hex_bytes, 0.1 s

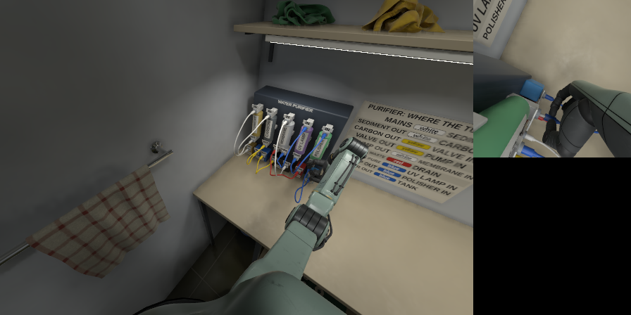R 359 613 565, -55 55 62, 39 83 -40, 0, tips 24 42 128, 28 67 131, 8 55 75, -14 52 67. Base. Head -54 43. Camera 756, 0 68 73, 100 0 0

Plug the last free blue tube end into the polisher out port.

8157F48017FE814812FED800800800800800800800800800800800800800800800800800
